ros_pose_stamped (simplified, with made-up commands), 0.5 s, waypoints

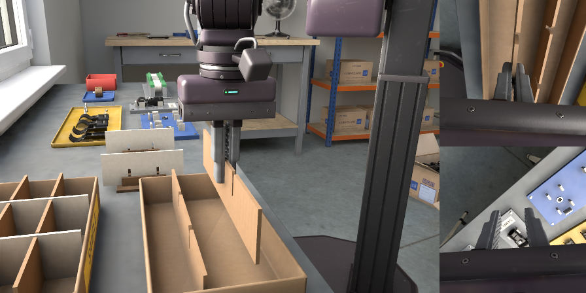R 442 28 232, 0 0 -100, 0 100 0, 30. L 99 700 111, 0 1 -100, 81 58 0, 3. Base. Camera -73 1130 298, 37 -88 -31, -92 -39 1
right_pose: {position: {x: 0.4415, y: 0.0277, z: 0.2322}, orientation: {x: 0.002, y: -1.000, z: -0.001, w: 0.002}}
right_gripper: {position: 0.0302}
left_pose: {position: {x: 0.0995, y: 0.7000, z: 0.1113}, orientation: {x: -0.456, y: -0.890, z: -0.003, w: 0.002}}
left_gripper: {position: 0.0032}
base: {forward: 0.0000, left: 0.0000, turn_left: 0.000}

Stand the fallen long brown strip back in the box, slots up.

right_pose: {position: {x: 0.4419, y: 0.0279, z: 0.2329}, orientation: {x: 0.002, y: -1.000, z: -0.001, w: 0.002}}
left_pose: {position: {x: 0.1005, y: 0.7006, z: 0.0782}, orientation: {x: -0.452, y: -0.892, z: 0.002, w: 0.005}}
left_gripper: {position: 0.0003}
base: {forward: -0.0001, left: -0.0001, turn_left: 0.000}
